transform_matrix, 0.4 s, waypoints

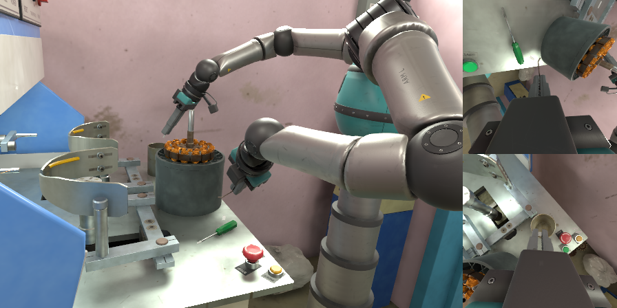R 592 -82 972, 52 10 -85, 4 -99 -9, 7. L 260 152 934, 40 -61 -68, 75 -22 63, 1. Camera 30 806 1218, 34 -90 -29, -92 -38 8
right matrix: 0.852 0.042 0.522 0.592 -0.012 -0.995 0.100 -0.082 0.523 -0.092 -0.847 0.972; gripper: 0.007
left matrix: 0.531 0.745 0.403 0.260 0.764 -0.216 -0.607 0.152 -0.366 0.631 -0.684 0.934; gripper: 0.001

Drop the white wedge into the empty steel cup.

right matrix: 0.820 -0.034 0.571 0.610 -0.096 -0.992 0.078 -0.090 0.564 -0.119 -0.817 0.954; gripper: 0.005
left matrix: 0.570 0.783 0.249 0.264 0.789 -0.437 -0.432 0.196 -0.229 0.443 -0.867 0.924; gripper: 0.000
